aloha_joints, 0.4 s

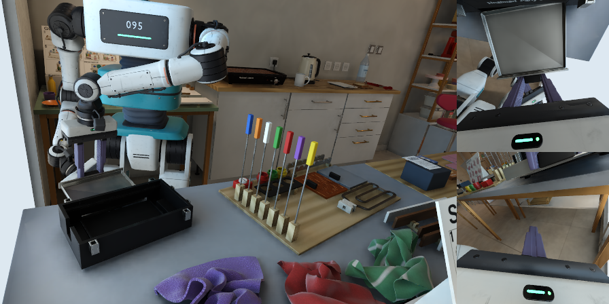R joints -27 11 -10 94 -94 47 -75, 298 -34 676, 42 82 -39, 71 -56 -43, 0. L joints 82 2 -106 90 -92 69 131, 353 -77 810, -9 -9 -99, 68 -73 1, 43. Torso joints 374. Base. Camera 1137 244 1241, -92 8 -38, 4 99 11
[1.435, 0.042, -1.845, 1.573, -1.613, 1.202, 2.284, 0.34, -0.469, 0.196, -0.177, 1.646, -1.639, 0.818, -1.302, 0.00, 0.374, 0.000, 0.000, 0.000]

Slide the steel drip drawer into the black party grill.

[1.435, 0.022, -1.867, 1.558, -1.643, 1.204, 2.305, 0.26, -0.468, 0.196, -0.177, 1.646, -1.640, 0.817, -1.300, 0.00, 0.374, 0.000, 0.000, 0.000]
